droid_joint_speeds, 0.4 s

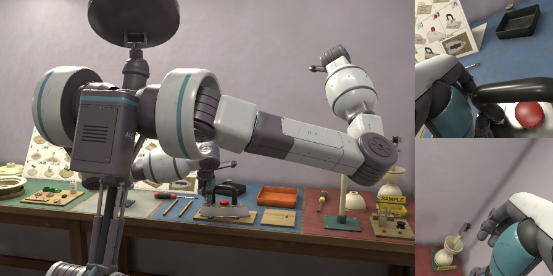R joints 69 62 -18 105 34 -85 40, 763 -562 485, 34 -17 -93, 83 -41 38, 46, tips 22 25 153, 34 91 155, 9 91 154. L joints 66 21 -71 110 14 -114 101, 619 -12 64, 1 1 -100, -81 -58 -1, 3, tips 24 -41 133, 26 -75 136, 9 -54 91. Torso joints 506. Base. Camera -988 -625 677, 92 35 -20, 36 -93 0

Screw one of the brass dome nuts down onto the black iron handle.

[0.00, 0.00, 0.00, 0.00, 0.00, 0.00, 0.00, 0.61, 0.000, 0.000, 0.000, 0.000, 0.000, 0.000, 0.000, 0.000, 0.000, 0.32, 0.03, -0.34, -0.06, 0.39, -0.02, 0.53, 0.97, 0.000, 0.000, 0.000, 0.000, 0.000, 0.000, 0.000, 0.000, 0.004, 0.000, 0.000, 0.000, 0.000]
